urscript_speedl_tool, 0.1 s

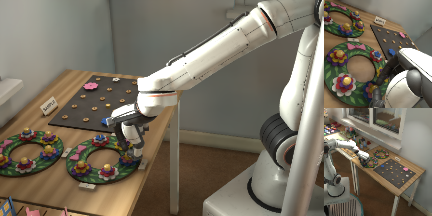R -105 648 831, -1 100 0, -51 -1 86, 2, tips 24 49 155, 26 79 158, 9 64 89, -14 61 80, -31 59 72. Base. Camera 683, -1 52 86, 100 2 0

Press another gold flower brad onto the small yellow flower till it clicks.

speedl(in_tool([-0.001, -0.001, 0.025, 0.00, 0.00, 0.00]), a=5)
rq_move(255)
set_thumb([0.000, 0.000, 0.000])
set_index([0.000, 0.000, 0.000])
set_middle([0.000, 0.000, 0.000])
set_ring([0.000, 0.000, 0.000])
set_little([0.000, 0.000, 0.000])
set_base([0.000, 0.000, 0.00])
